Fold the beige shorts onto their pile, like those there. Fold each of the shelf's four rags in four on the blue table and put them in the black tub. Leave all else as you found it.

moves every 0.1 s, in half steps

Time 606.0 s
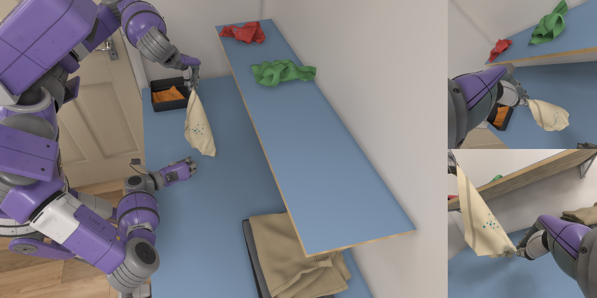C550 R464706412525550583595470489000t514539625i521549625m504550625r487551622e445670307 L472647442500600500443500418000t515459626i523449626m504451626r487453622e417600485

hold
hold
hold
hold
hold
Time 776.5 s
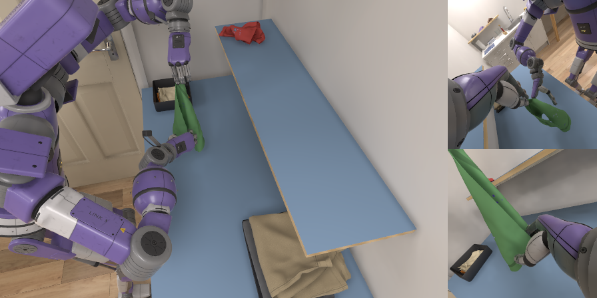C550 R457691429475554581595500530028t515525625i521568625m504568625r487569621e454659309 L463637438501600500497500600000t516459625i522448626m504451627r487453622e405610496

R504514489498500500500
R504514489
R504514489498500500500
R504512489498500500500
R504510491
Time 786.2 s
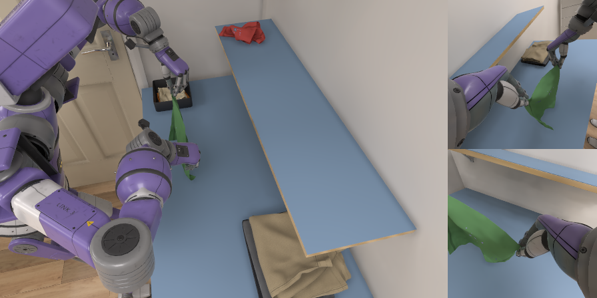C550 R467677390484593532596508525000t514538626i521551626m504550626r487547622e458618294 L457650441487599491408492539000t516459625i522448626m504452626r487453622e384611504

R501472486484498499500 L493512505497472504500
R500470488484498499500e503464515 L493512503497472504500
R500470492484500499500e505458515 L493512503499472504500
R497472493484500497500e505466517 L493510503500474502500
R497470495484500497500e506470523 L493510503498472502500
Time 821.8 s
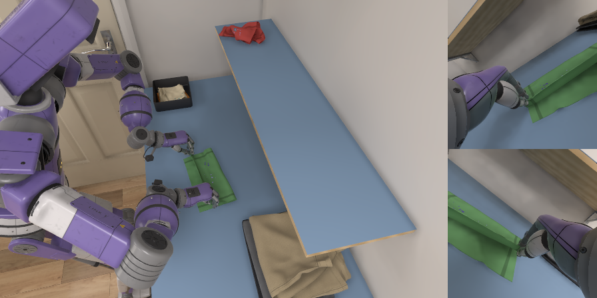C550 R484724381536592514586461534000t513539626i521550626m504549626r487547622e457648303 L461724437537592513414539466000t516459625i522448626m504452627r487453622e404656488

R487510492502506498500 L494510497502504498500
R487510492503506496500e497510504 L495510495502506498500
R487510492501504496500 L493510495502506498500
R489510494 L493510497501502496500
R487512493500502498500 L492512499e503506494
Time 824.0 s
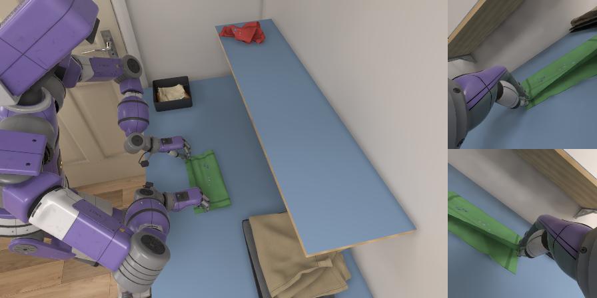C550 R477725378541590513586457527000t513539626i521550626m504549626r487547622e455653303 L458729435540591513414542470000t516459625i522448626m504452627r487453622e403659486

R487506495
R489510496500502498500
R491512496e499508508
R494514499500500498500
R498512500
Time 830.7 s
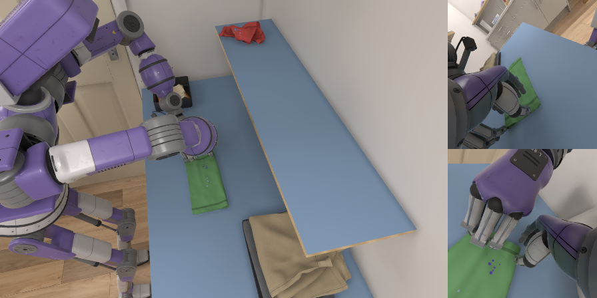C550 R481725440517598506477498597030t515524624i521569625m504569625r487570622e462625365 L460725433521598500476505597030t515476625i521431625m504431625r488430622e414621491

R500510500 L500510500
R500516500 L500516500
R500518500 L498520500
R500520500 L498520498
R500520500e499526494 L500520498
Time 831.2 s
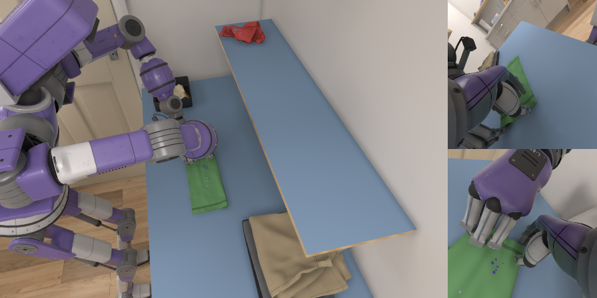C550 R481729440517598506477498597030t515524624i521569625m504569625r487570622e462629366 L460729433521598500475505597030t515476625i521431625m504431625r488430622e414625491

R502516500 L500516500
R502512500 L498512500
L500510500
R500506500
hold
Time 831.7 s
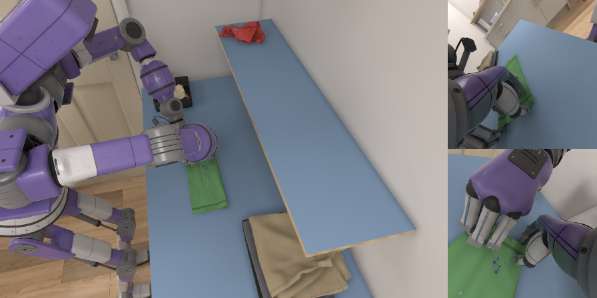C550 R481731440517598506477498597030t515524624i521569625m504569625r487570622e462632365 L460731433521598501475505597030t514476625i521431625m504431625r488430622e415627490

Rt500501501 Lt502499500
Li500507500m500504500r500502500
Lt503486500
Lt503485500i500508501
Li500506500
hold
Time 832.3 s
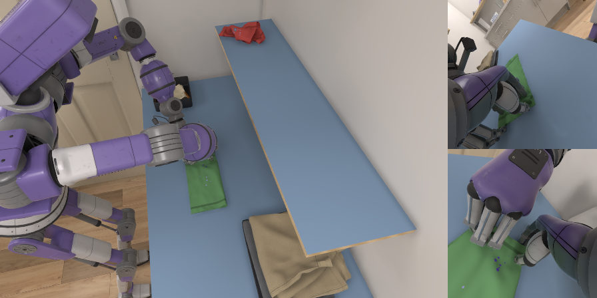C550 R481731440517598505477499597030t514524625i521569625m504569625r487570622e461632365 L460730433521598501475505597015t515467625i521439626m504435625r488432622e415627490

Rt501500500
Rt501500500 Lt502496499i500501500
hold
hold
hold
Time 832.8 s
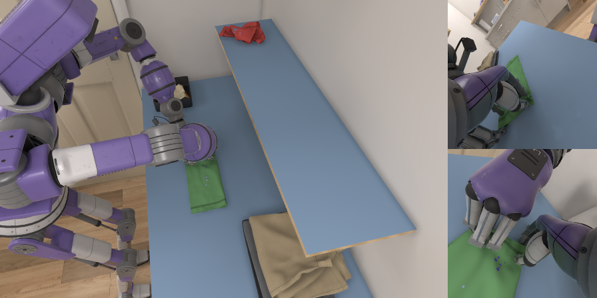C550 R481731440517598505477499597030t515524625i521569625m504569625r487570622e462632365 L460731432522598500476506597009t516462624i521440625m504435625r488432622e414627491

hold
Rt502509500i500494500m500495500r500498500
Ri500492501
hold
R500508500
hold
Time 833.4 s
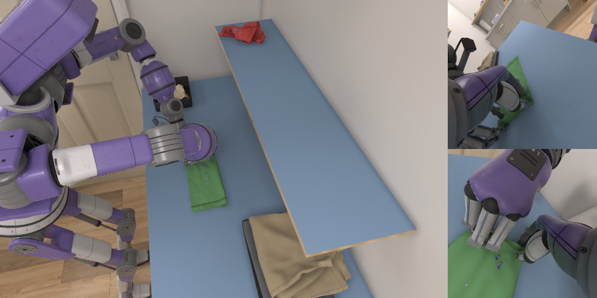C550 R481730440517598506477498597016t516532625i521563626m504565625r487568622e462632365 L460731432522598499476506597009t516461624i521440625m504435625r488432622e414628491

hold
hold
hold
hold
Li500515494
Lt504480492
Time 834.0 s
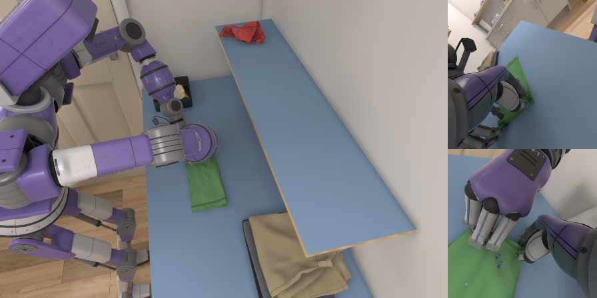C550 R481730440517598506477498597016t516533625i521563626m504565625r487568622e462632365 L460731432522598500475506597006t516461624i521446624m504435625r488432622e414628491

L499508504t504479492
Li499511495
Li498512494
hold
hold
Li499514494
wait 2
Rt503520495i500500499
Ri500485495
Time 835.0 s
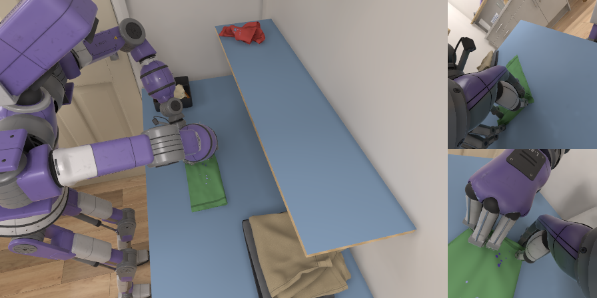C550 R481730440517598506477498597012t517536624i521563626m504565625r487568622e462632365 L459731433521598500475505597004t516458624i520444624m504435625r488432622e414627491

Rt503516495i500484495
hold
Ri499486495
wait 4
R501504496 L502502500
R501500496 L502498500
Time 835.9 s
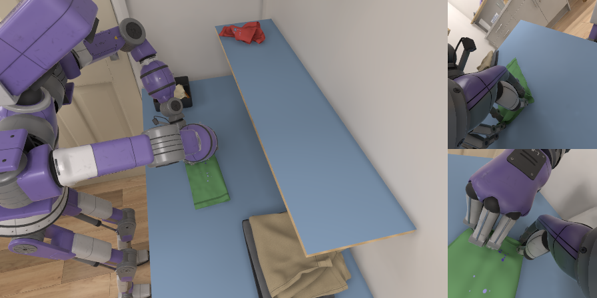C550 R481731440517598506477498597002t519545622i522560626m504565625r487568622e462632365 L460731433521598500475505597004t516458624i520443624m504435625r488432622e414627491

R501494496 L502494498
R500488498i499486495 L501488496
R500482498e506488491 L501482496
R500482498 L500482498
R502484498 L500484498
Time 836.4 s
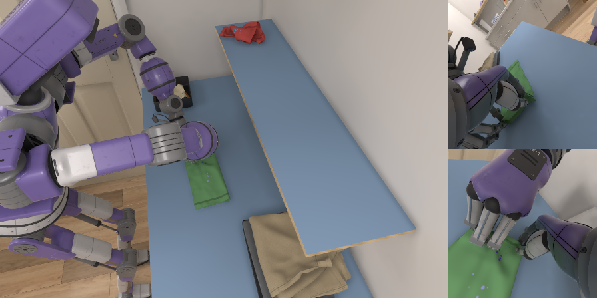C550 R482727439517598506477498597002t519544622i523559626m504565625r487568622e463629363 L460727432521598500475505597004t516458624i520443624m504435625r488432622e415624491

R500484500 L501486496
R500488500 L500488498
R500492500 L502492498
R500496500 L500496500
L500498500
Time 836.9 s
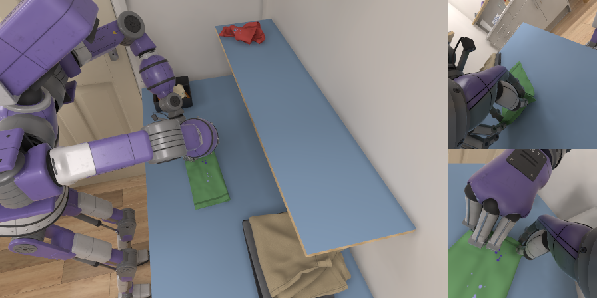C550 R482724439517598506477498597002t519544622i523559626m504565625r487568622e463626363 L460724432521598500475505597004t516458624i520443624m504435625r488432622e415621491

L500500500
hold
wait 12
Le493510505
hold
hold
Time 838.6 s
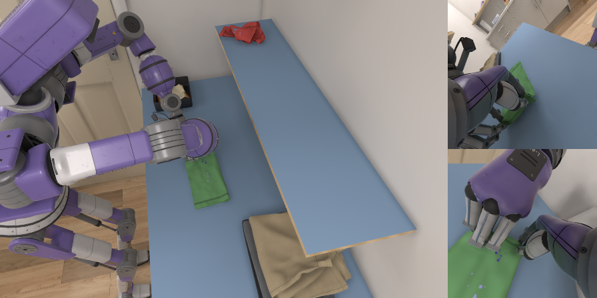C550 R482724439517598506477498597002t519544622i523559626m504565625r487568622e463626363 L460724432521598500475505597004t516458624i520443624m504435625r488432622e414622491

R500500500 Le491508506
hold
hold
Le488508508
hold
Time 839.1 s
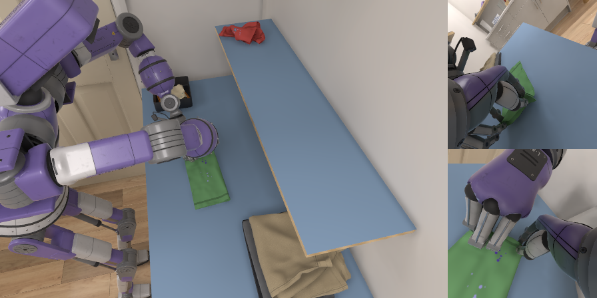C550 R482724439517598506477498597002t519544622i523559626m504565625r487568622e463626363 L460724432521598500476505597004t516458624i520443624m504435625r488432622e412624493

Le486516508
hold
Le480522510
Le473530511
Le472532511
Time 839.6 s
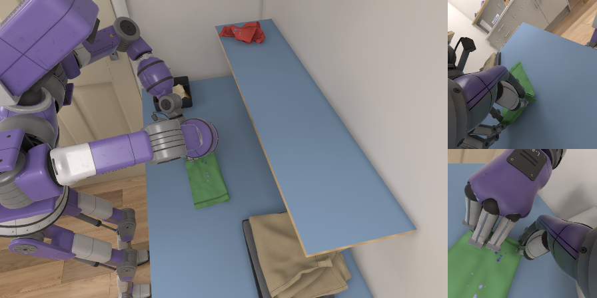C550 R482724439517598506477498597002t519544622i523559626m504565625r487568622e463626363 L460724432521598500475505597004t516458624i520443624m504435625r488432622e408629495

L500500500e472534511
Le470540509
Le468540506
Le469540504
R498502500 Le469542502
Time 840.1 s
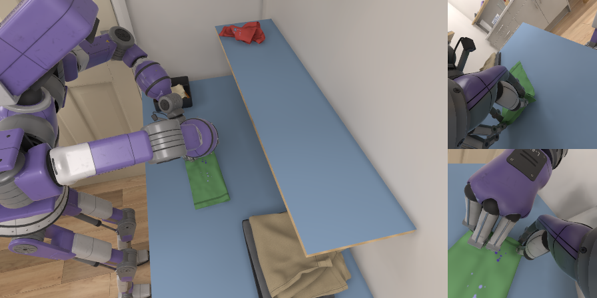C550 R482724439517598506477498597002t519544622i523559626m504565625r487568622e463626363 L460724432521598500475505597004t516458624i520443624m504435625r488432622e399639497

Le469542500
Le472540497
Le472540495
Le473540493
R500500500 L500500498e475536491
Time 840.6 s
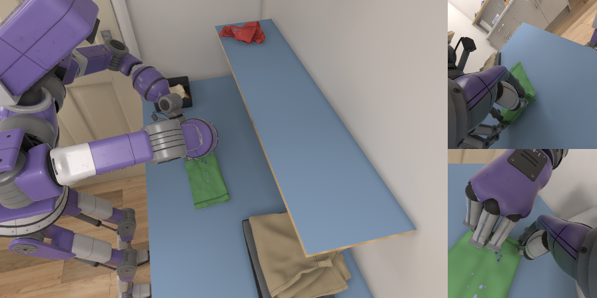C550 R482724439517598506477498597002t519544622i523559626m504565625r487568622e463626363 L460724432521598500475505597004t516458624i520443624m504435625r488432622e392651496

R501492496 L503492496e487520493
R504484491e508492481 L503484493
R505478483500498500500e511486474 L505478485502498498500
R506472477 L508472481
R509468475500498500500 L508468479502498500500
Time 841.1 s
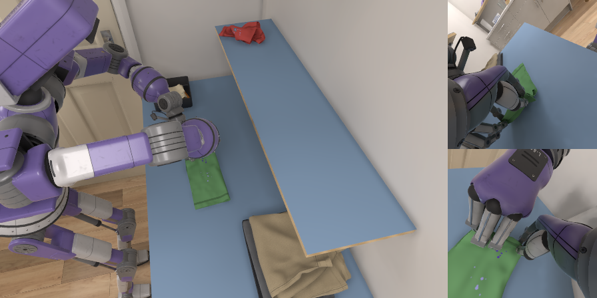C550 R483719436517598506476498597002t519544622i523559626m504565625r487568622e465622358 L461720429522598501475504597004t516458624i520443624m504435625r488432622e391652495

R509468473 L509468475
R509470471502498500500 L509468473502500502500
R510470467 L507470471
R509474465502500502500 L508472467502500500500
R509476465504500503500 L509476465504500501500
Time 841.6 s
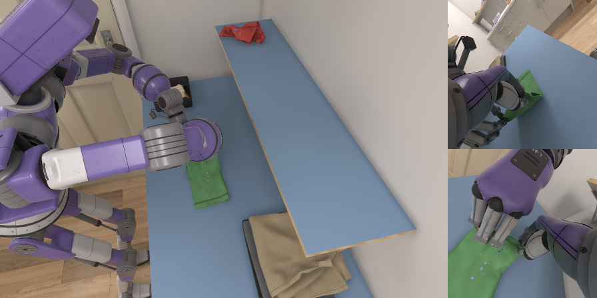C550 R485711428517598507475497597002t519544622i523559626m504565625r487568622e467615349 L464711422521598503474502597004t516458624i520443624m504435625r488432622e397652493

R511480461506500503500 L511478463506500501500
R512484459506500501500 L511482461508500501500
R512488456506500501500 L512488459508500501500
R512492457506500501500 L510492459510500502500
R512500457507500503500 L510500459509500504500
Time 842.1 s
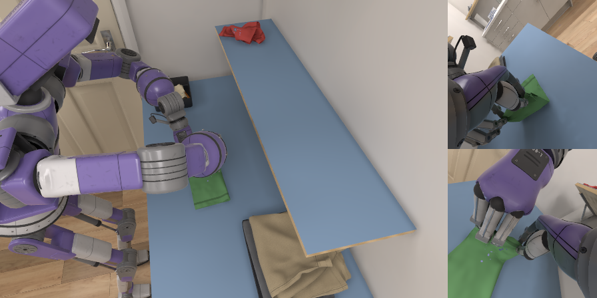C550 R488707417515598513475491597002t519544622i523559626m504565625r487568622e469615334 L466707411519598510474495596004t516458624i520443624m504435625r488432622e407654487

R512506456507500503500 L512506457511500504500
R512512456507500503500 L512510459512500502500
R512516459510500502500 L512512459512500502500
R511522461510500502500 L509520463512500502500
R511526463509500504500 L508526467510500502500
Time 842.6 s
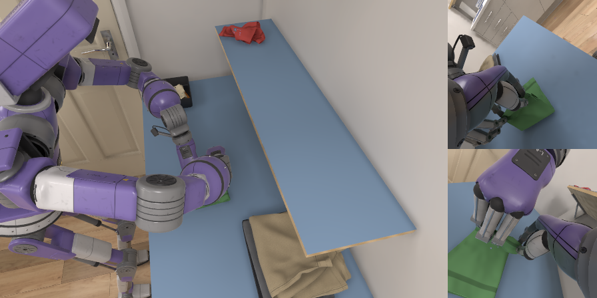C550 R491710405513597521475483595002t519544622i523559626m504565625r487568622e468624320 L469710401516596521474484595004t516458624i520443624m504435625r488432622e417658476

R510532467507500503500 L508530469509500504500
R507534471508500501500 L507534471509500504500
R507534471510500502500 L507532473510500502500
R508534469510500502500 L507530473510500502500
R507530471508500501500 L507528473508500501500
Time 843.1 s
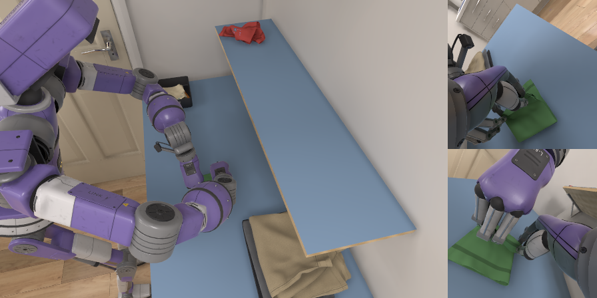C550 R493719397511595529476474594002t519544622i523559626m504565625r487568622e464637311 L471719393513595530475474593004t516458624i520444624m504435625r488432622e423662465

R507528473508500501500 L507528475508500501500
R506524479508500501500 L506522481506500501500
R505518487 L505516487504500501500
R501508494
hold
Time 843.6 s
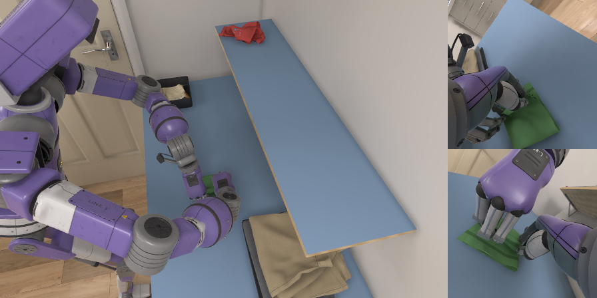C550 R495724392510594534476469592002t519544622i523559626m504565625r487568622e461644309 L473724389512593534475469592004t516458624i520444624m504435625r488432622e426664458

hold
hold
L500500498
R500502498502500500500 L501502496502500500500
R501504494 L501504494e509496494
